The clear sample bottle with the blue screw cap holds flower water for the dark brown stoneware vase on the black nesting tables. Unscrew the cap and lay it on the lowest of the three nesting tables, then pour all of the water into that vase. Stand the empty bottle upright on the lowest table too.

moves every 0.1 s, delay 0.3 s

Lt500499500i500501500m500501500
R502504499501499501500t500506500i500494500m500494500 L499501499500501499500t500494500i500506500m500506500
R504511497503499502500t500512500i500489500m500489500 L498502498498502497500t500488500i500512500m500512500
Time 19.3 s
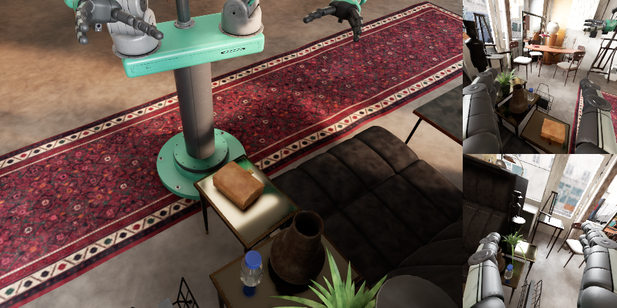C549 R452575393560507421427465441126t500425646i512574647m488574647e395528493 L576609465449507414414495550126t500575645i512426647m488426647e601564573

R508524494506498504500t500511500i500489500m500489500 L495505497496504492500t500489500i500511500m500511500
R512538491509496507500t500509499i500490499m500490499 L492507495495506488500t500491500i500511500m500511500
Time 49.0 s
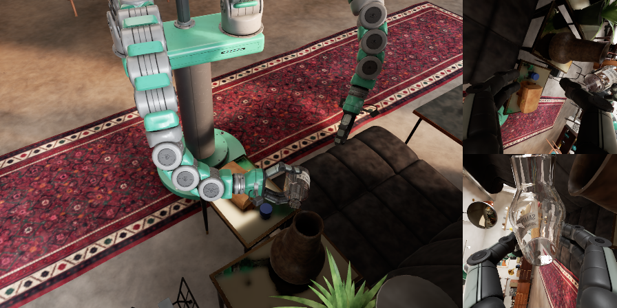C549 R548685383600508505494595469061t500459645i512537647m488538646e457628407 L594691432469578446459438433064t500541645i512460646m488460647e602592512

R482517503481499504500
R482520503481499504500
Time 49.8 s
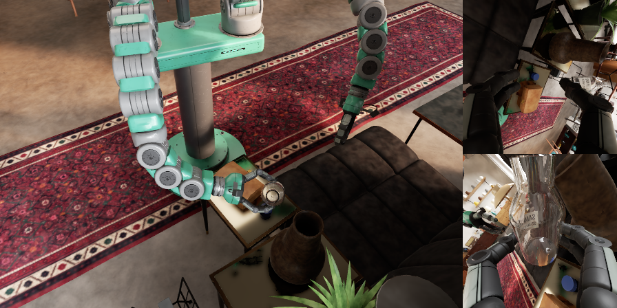C549 R533702386597523499484563424061t500459645i512537647m488538646e448629408 L594691432470578446459438433064t500541645i512460646m488460647e602592512

R483539504482499504500
R483542504481499504500
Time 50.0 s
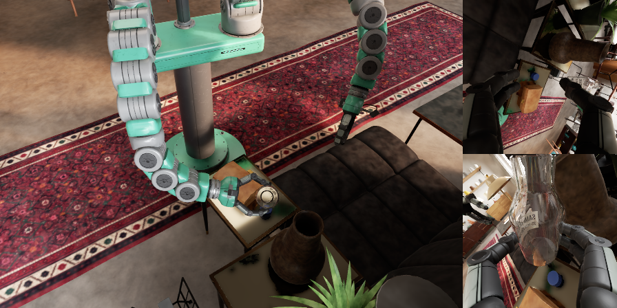C549 R529709386597525496483551416061t500459645i512537647m488538646e446632408 L594691432470579446459438433064t500541645i512460646m488460647e602592512

R486544504481499504500 L500500500
R489549504482500504500
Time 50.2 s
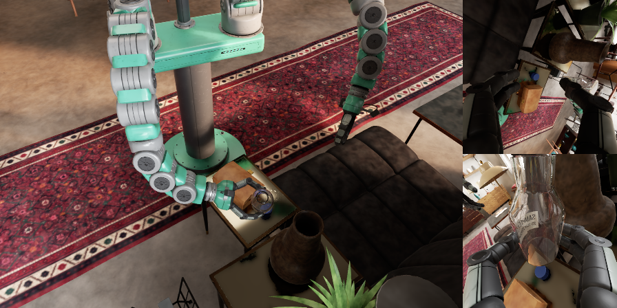C549 R525716387596528493482539410061t500459645i512537647m488538646e444636408 L595691432470579446459438433064t500541645i512460646m488460647e603592513

R493553505484500504500
R497551505487500503500
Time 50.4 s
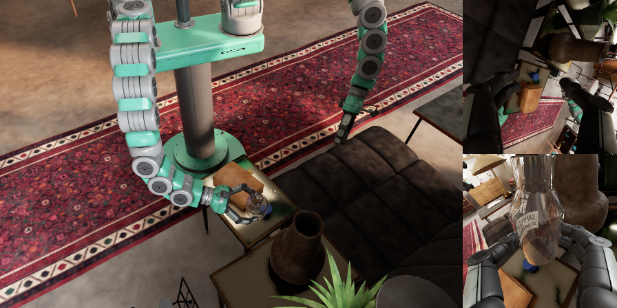C549 R522725387595529490482525405061t500459645i512537647m488538646e443643409 L594691432470579446459438433064t500541645i512460646m488460647e602592512

R499545505491500502500e509542511
R500532503494501501500e505530507
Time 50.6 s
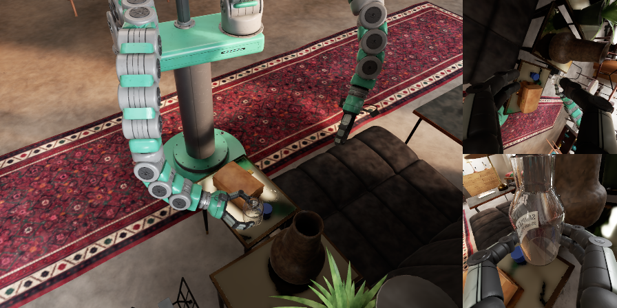C549 R520736388594530487482512402061t500459645i512537647m488538646e443652411 L594691432470579446459438433064t500541645i512460646m488460647e603592513

R500519501
R501511501
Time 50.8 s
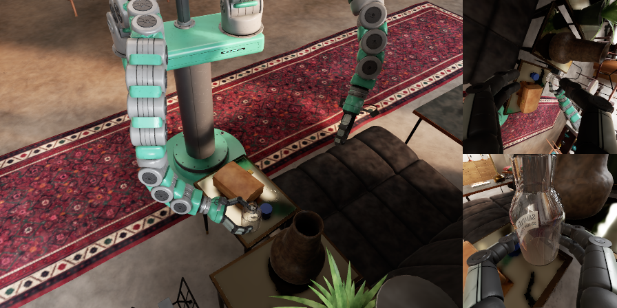C549 R520747389594531485483504402061t500459645i512537647m488538646e445662413 L594691432470579446459438433064t500541645i512460646m488460647e603592513

R500507500
hold
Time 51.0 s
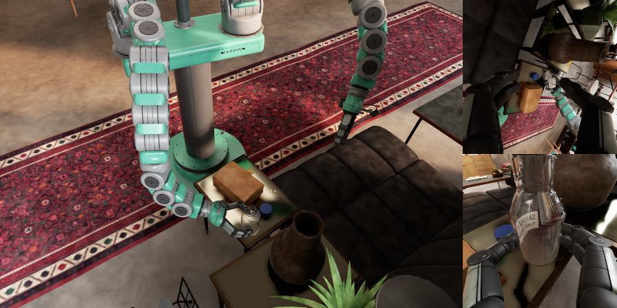C549 R520753389594530483482500402061t500459645i512537647m488538646e446669415 L594691432470579446459438433064t500541645i512460646m488460647e603592512

hold
Rt500522496i500481497m500480497
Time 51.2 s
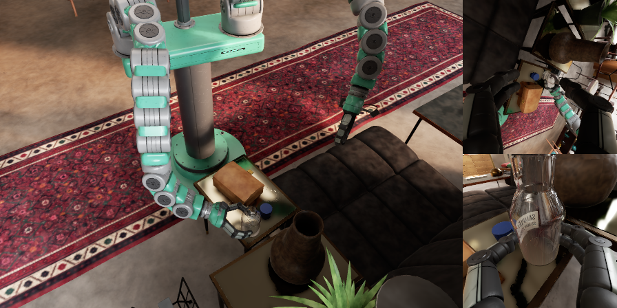C549 R520755389594531483482500402061t500459645i512537647m488538646e446672416 L594691432470579446459438433064t500541645i512460646m488460647e603592513

Rt500508499i500493499m500493499
Rt500499500i500501500m500501500
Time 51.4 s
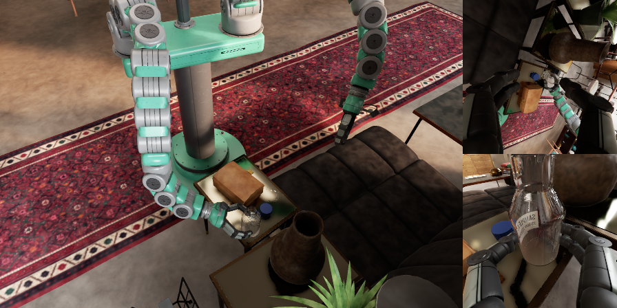C549 R520755390594531482482500402061t500459645i512537647m488538646e447673416 L594691432470579446459438433064t500541645i512460646m488460647e603592513

Rt500499500
Rt500499500i500502500m500502500
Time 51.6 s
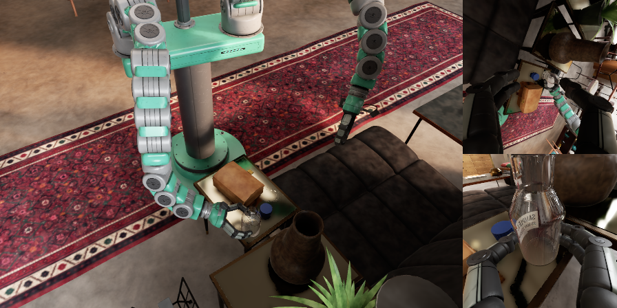C549 R520755389594531482482500402062t500459645i512537647m488538646e447673416 L594691432470579446459438433064t500541645i512460646m488460647e603592512

R499498500500500501500t500499500i500502500m500502500
R499492500500499502500t500495500i500507500m500506500
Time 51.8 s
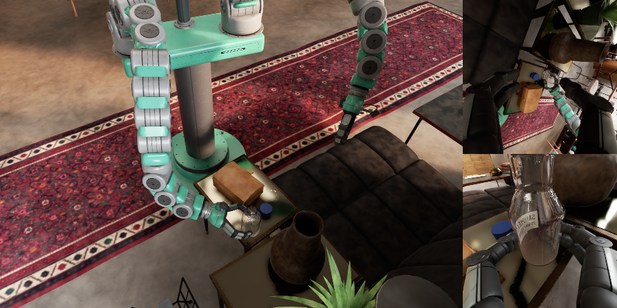C549 R520755389594531482482500402065t500457645i512538647m488539646e447673416 L594691432470579446459438433064t500541645i512460646m488460647e603592512

R498483500500499503500t500491500i500510500m500509500
R496469500501498506500t500494500e499455495
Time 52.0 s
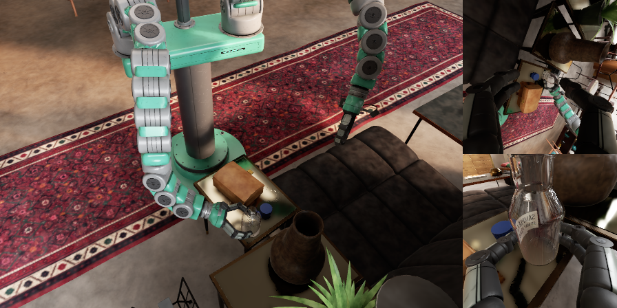C549 R520755390594531482482500402067t500456645i512539647m488540646e447673416 L594691432470579446459438433064t500541645i512460646m488460647e603592512

R495455500501496509500e498437498
R497447498501496510500e497429500
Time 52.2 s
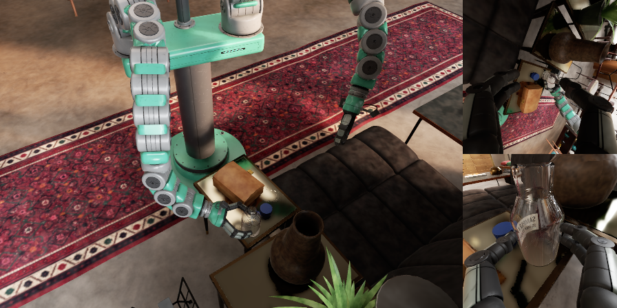C549 R519753390593532483482499402073t500453645i512543647m488543647e446670415 L594691432470579446459438433064t500541645i512460646m488460647e603592513

R499447497501496510500e494431501
R504449488501495512500e499433496
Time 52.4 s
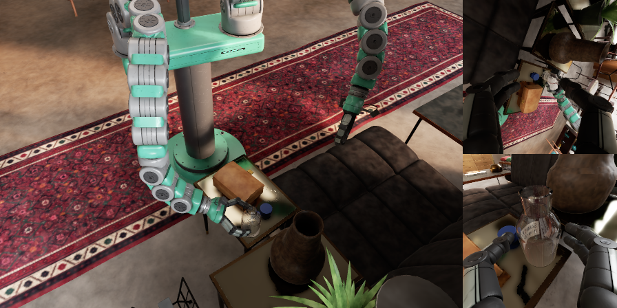C549 R518746390592537484484499401082t500449645i512548647m488548647e446662414 L595691432470579446459438433064t500541645i512460646m488460647e603592513

R509451478501494514500
R514455467501495514500 L500500500
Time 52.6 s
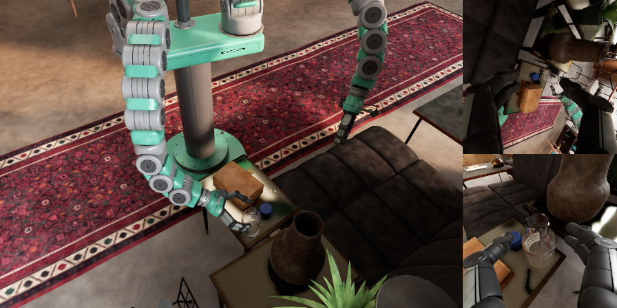C549 R517735390589543487486499401083t500449645i512549647m488549646e445648414 L594691432469579446459438433064t500541645i512460646m488460647e602592512

R518461461501495513500
R518468461501495512500
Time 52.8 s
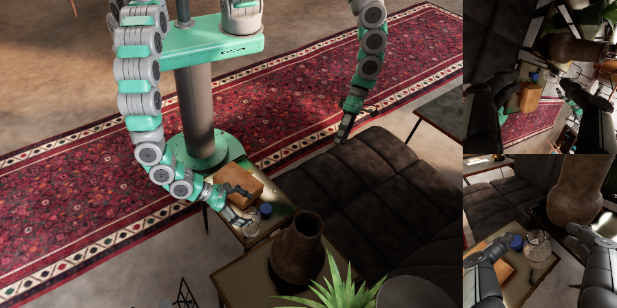C549 R518725387586551490490499401083t500449645i512549647m488549646e444634414 L594691432469579446459438433064t500541645i512460646m488460647e602592512

R517473467501496511500
R514479475501498508500
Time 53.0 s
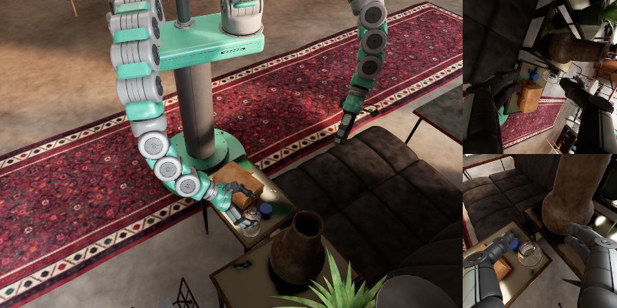C549 R521716380580559494493499400083t500449645i512549647m488549646e448621411 L594691432470579446459438433064t500541645i512460646m488460647e603592512

R510487484500499505500
R505494493
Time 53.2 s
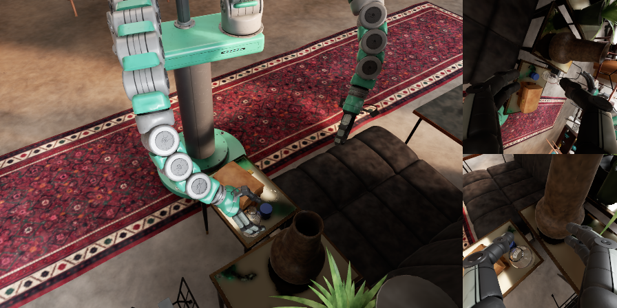C549 R525710372575566498498499400083t500449645i512549647m488549646e454614408 L594691432470579446459438433064t500541645i512460646m488460647e603592512

R501498497 L500500501
hold
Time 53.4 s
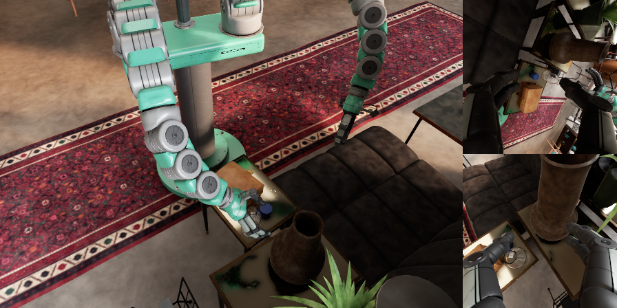C549 R527706368572570499499500400083t500449645i512549647m488549646e457611406 L594691432470579446459438433064t500541645i512460646m488460647e602592512

hold
hold
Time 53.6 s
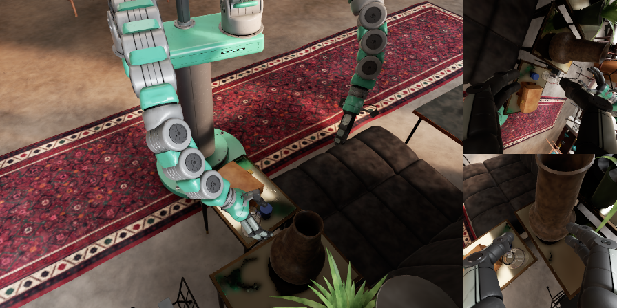C549 R528705366570571500499500400083t500449645i512549647m488549646e459610406 L594691432470579446459438433064t500541645i512460646m488460647e602592512

hold
R500500500
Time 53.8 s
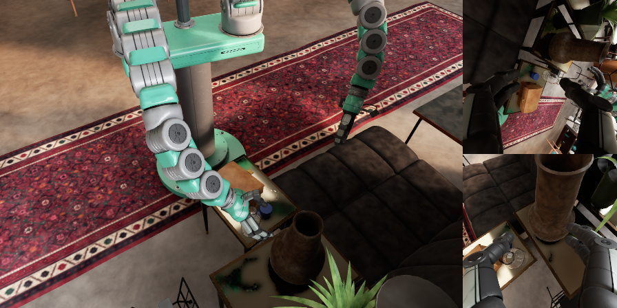C549 R528705366571571499499500400083t500449645i512549647m488549646e459610406 L594691432470579446459438433064t500541645i512460646m488460647e603592513

hold
hold
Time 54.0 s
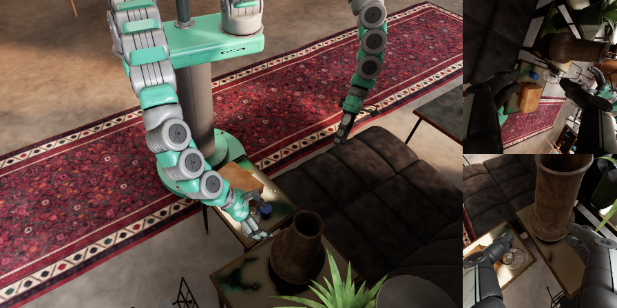C549 R528705366571571499499500400083t500449645i512549647m488549646e459610406 L594691432470579446459438433064t500541645i512460646m488460647e603592513

hold
hold
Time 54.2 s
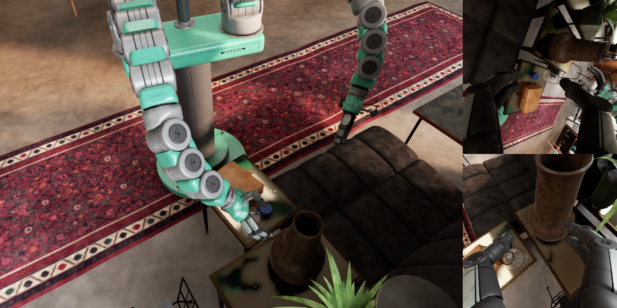C549 R528705366571571499499500400083t500449645i512549647m488549646e459610406 L594691432470579446459438433064t500541645i512460646m488460647e603592513

hold
hold
